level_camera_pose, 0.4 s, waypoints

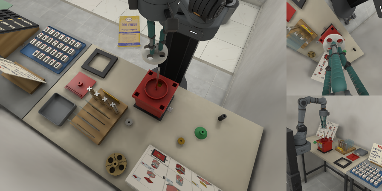R 35 398 358, 1 100 0, 51 -1 86, 22. Base. Camera 754, -1 91 41, 100 1 0
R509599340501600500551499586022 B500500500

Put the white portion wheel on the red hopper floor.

R513601328500600500549500587000
